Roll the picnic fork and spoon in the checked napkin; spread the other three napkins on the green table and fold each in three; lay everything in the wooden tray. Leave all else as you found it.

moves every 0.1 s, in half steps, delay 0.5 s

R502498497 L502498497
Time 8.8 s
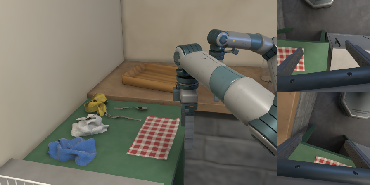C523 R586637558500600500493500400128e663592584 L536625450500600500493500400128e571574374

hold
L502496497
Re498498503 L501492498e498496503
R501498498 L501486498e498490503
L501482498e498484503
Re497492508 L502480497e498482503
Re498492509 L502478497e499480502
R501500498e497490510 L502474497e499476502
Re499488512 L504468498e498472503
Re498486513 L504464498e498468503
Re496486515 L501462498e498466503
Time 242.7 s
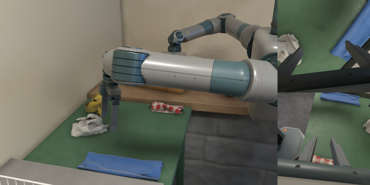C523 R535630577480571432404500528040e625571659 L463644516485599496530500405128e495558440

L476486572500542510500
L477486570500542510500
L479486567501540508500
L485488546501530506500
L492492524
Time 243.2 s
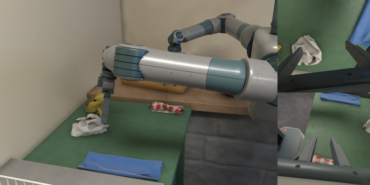C523 R535630577480571432404500528040e625571659 L458642531478598500500500400128e496559452

hold
hold
hold
hold
hold
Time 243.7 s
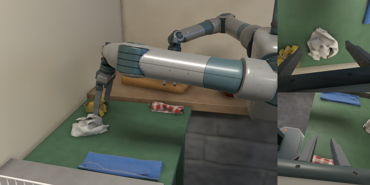C523 R535630577480571432404500528040e625571659 L453639545474596506473499404128e497561460

hold
L502498494
hold
hold
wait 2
L502504497501484498460e504500518
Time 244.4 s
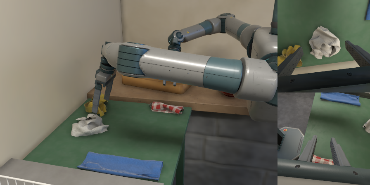C523 R535630577480571432404500528040e625571659 L453639546474596507472499404128e497561460

L502510497501470496460
L504514495500458493460
L504514495502454491500
L505516496502454491500
L504516495502452491460
L505516496502454491460
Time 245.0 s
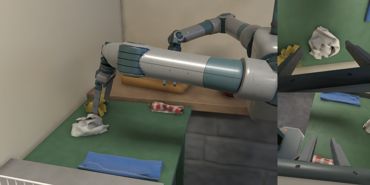C523 R535630577480571432404500528040e625571659 L453640545474596506476500403128e497560460

L505516496502454491460
L505516496503454492481
L505516496503454492500
L505516496502454491500
L505516496503452490500
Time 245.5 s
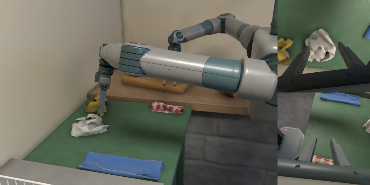C523 R535630577480571432404500528040e625572659 L453644545480598498512501401055e498563467

L505516496502452491500
L505516496503454492500
L506518495502454494500
L505518496504456495500
L505518496505456496500
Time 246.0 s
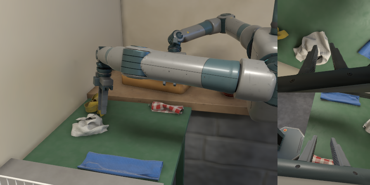C523 R535630577480571432404500528040e625572659 L454648545488599495545500411036e500567472

L504518498506456499500
L504520495506456499500
L504522495504456498500
L504522495504456498500
L504520498504456498500
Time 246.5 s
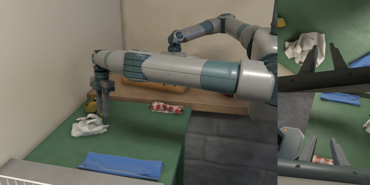C523 R535630577480571432404500528040e625572659 L455652545495600494572499431036e500571475

L504518498506456499500
L504518498506454499500
L505520496506454499500
L505520496504458498500
L505514496504470498500
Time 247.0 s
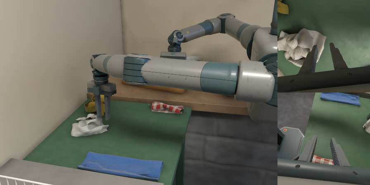C523 R535630577480571432404500528040e625572659 L455657544498600496590500457036e500574475

hold
hold
hold
hold
L500498497500514500486
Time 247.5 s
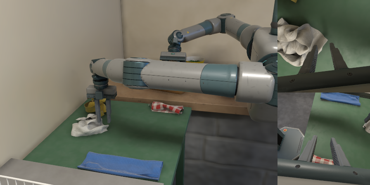C523 R535630577480571432404500528040e625572659 L455661544500600498599500485036e499576473

L498500499500528500500
L498502499500540500500
L498504499500542500500
L498504499500542500500
L498504499500542500500
L500502500500542500500
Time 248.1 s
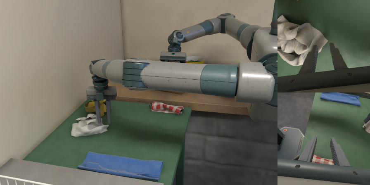C523 R535630577480571432404500528040e625572659 L455661544500600499599500486022e499577473

L500502500500542500500
L500502500500542500500
L498502499500544500500
L498502499500544500500
L498502499500542500500
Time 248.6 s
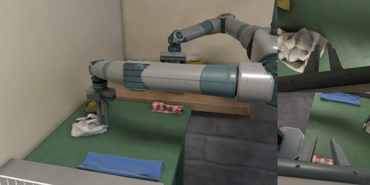C523 R535630577480571432404500528040e625572659 L455662545500600499590500457022e500579474

L500502500500542500500
L500504500500540500500
L501508498500528500500
L500514497
L501518496
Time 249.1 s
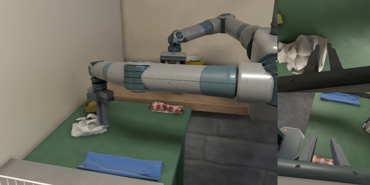C523 R535630577480571432404500528040e625572659 L454663545500600499574499433022e500580475

L502520497
L502520497
L502518497
L502518497
L502516497
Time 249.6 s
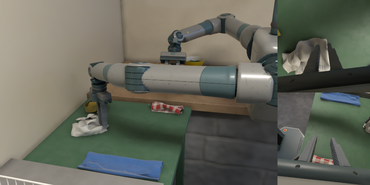C523 R535630577480571432404500528040e625572659 L453665546500600499556499417022e501582477

L502512497
hold
hold
hold
L502498497
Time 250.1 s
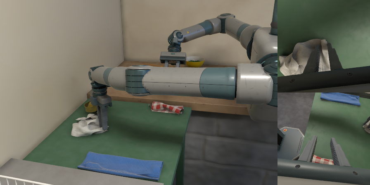C523 R535630577480571432404500528040e625572659 L454670546500600499556499417022e501585477

L502500497
L502502497
L502502497
L502502497
L502502497
L502504497
L502504497
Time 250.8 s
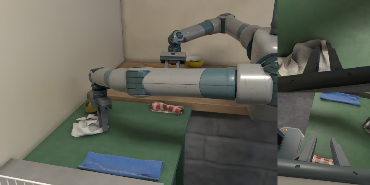C523 R535630577480571432404500528040e625572659 L453671546500600499556499417022e501585477

hold
hold
L502504497501502498516
hold
hold
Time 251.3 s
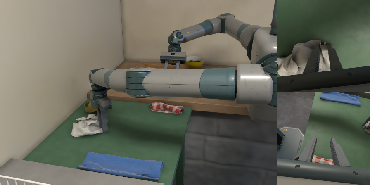C523 R535630577480571432404500528040e625572659 L453672546500600499556499417022e502586478

L504504495500500500500
hold
L502502497
hold
hold
hold
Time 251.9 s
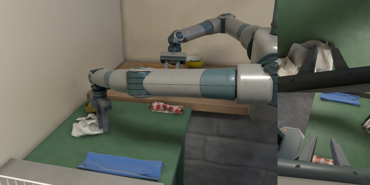C523 R535630577480571432404500528040e625572659 L453672546500600499555499417038e502586478

L504502495500500500518
hold
hold
L502504497
hold
L502502497
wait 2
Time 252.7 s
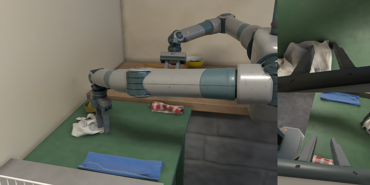C523 R535630577480571432404500528040e625572659 L453672546500600499555499417056e501586478

L502488497500500500500
L502478497
L502466497
L502462497
L502460497
L502462497
L502474497
hold
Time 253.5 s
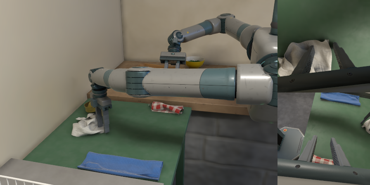C523 R535630577480571432404500528040e625572659 L453670546500600499555499417056e501584477

hold
hold
L507496498502486501482
L508496499502472501500
L510496497502462501500
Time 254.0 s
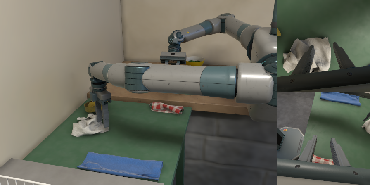C523 R535630577480571432404500528040e625572659 L453664546500600499555499417056e501581476

L510496497502460501500
L511496496502458501500
L510496497500458500500
L510498497500458500500
L510498497500458500500
L511498496502456501500
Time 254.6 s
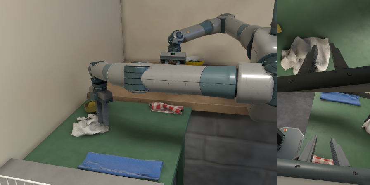C523 R535630577480571432404500528040e625572659 L454663546500600500565500424038e500580475

L511496496502456501500
L511496496502458501500
L510496497502458501500
L510498497500458500500
L510498497500460500500
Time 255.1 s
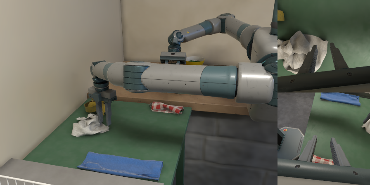C523 R535630577480571432404500528040e625572659 L456663546499600500587500450038e499579473

L508498496500472500500
hold
hold
hold
hold
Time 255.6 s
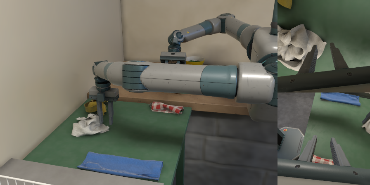C523 R535630577480571432404500528040e625572659 L458663546498600500598501479038e499578472

L501506498
L503514500
L503522500
L504524498
L502524497
L502522497
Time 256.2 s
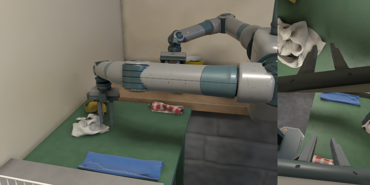C523 R535630577480571432404500528040e625572659 L458663546498600500599502489038e499578471

L501522498
L501522498
hold
hold
hold
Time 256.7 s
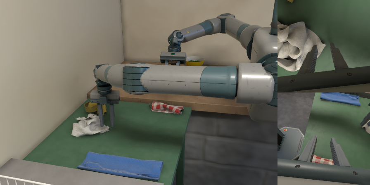C523 R535630577480571432404500528040e625572659 L458668546499600500599501488038e499581472

L502498497
hold
hold
L502500497
L502502497
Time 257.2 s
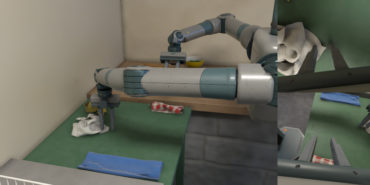C523 R535630577480571432404500528040e625572659 L458671546498600500599501488038e500583473

L502504497
L502504497
L502504497
L502506497
hold
hold
L502504497
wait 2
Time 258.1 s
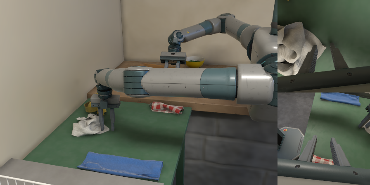C523 R535630577480571432404500528040e625572659 L458672546498600500599502488038e500584473

L502504497500500500495
hold
L502504497501500498495
L502504497501500498495
L502502497501500498495
L505504496501500498495
L505504496501500498495
L505504496501500498495
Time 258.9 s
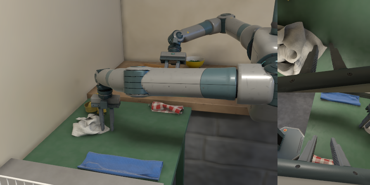C523 R535630577480571432404500528040e625572659 L458672546497600500599502488030e500584473

L504504498500500500495
L504504498498500499495
L504504498498500499495
L504504498501500498495
L504504498501500498497
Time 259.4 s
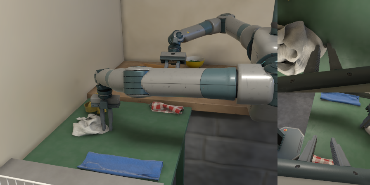C523 R535630577480571432404500528040e625572659 L458672546498600500599502488019e499584473

L504504495501500498497
hold
L504504498500500500497
hold
hold
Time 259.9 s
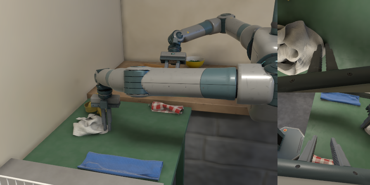C523 R535630577480571432404500528040e625572659 L458672546498600500599502488009e500584473

hold
hold
L502504497501500498505
hold
hold
